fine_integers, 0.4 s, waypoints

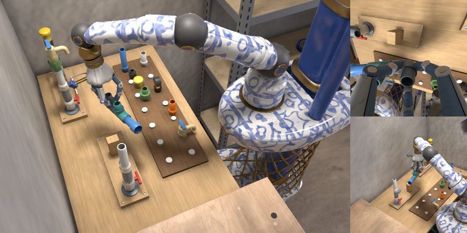R 572 -167 202, -9 23 -97, -39 -90 -18, 28, tips 0 -23 146, 17 10 145, -21 10 146. Base. Camera 681 648 1091, -25 -58 -78, -91 40 0
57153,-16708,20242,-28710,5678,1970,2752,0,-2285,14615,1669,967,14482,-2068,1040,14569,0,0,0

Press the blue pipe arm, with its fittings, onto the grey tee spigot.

60328,-15303,17665,-29373,10744,67,1307,0,-786,13920,215,185,13739,-373,-36,13671,11,0,-3
